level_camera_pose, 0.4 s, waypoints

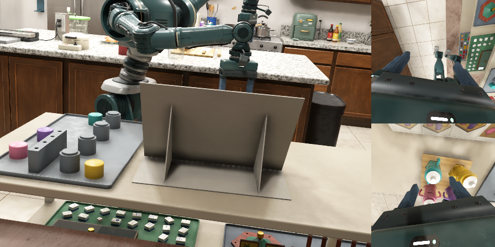R 182 309 1327, 0 100 -1, -97 -1 -23, 77. L 288 184 1960, 0 100 0, -47 0 -88, 110. Base. Camera 494, 2 29 96, 100 -8 0
R546577582500600499403499477077 L572546740500600500453500412110 B500500500

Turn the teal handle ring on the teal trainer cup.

R546578582
